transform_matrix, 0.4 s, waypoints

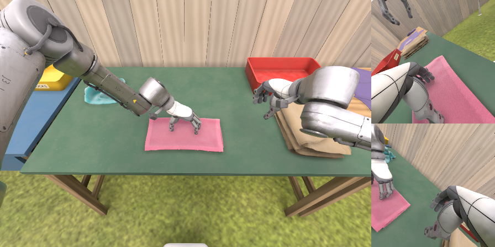R 562 -260 222, 15 4 -99, 97 19 15, 49, tips 13 18 134, 25 83 135, 7 83 135, -11 83 131. L 612 7 38, 0 0 -100, 1 100 0, 91, tips 10 2 134, 25 -104 135, 7 -104 135, -12 -105 131. Base. Head 0 49. Camera 134 -2 634, 66 0 -76, 0 -100 0
right matrix: -0.191 0.971 0.146 0.562 0.982 0.187 0.037 -0.260 0.008 0.151 -0.989 0.222; gripper: 0.049; thumb: 0.013 0.018 0.134; index: 0.025 0.083 0.135; middle: 0.007 0.083 0.135; ring: -0.011 0.083 0.131
left matrix: -1.000 0.007 -0.001 0.612 0.007 1.000 0.000 0.007 0.001 0.000 -1.000 0.038; gripper: 0.091; thumb: 0.010 0.002 0.134; index: 0.025 -0.104 0.135; middle: 0.007 -0.104 0.135; ring: -0.012 -0.105 0.131
base: 0.000 0.000 0.000
head: 0.001 0.852

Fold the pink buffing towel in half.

right matrix: -0.190 0.971 0.146 0.562 0.982 0.187 0.036 -0.260 0.008 0.151 -0.989 0.222; gripper: 0.048; thumb: 0.014 0.018 0.134; index: 0.025 0.084 0.136
left matrix: -1.000 0.008 -0.001 0.612 0.008 1.000 0.000 0.007 0.001 0.000 -1.000 0.017; gripper: 0.090; thumb: 0.011 0.001 0.134; middle: 0.006 -0.103 0.135; ring: -0.012 -0.104 0.131
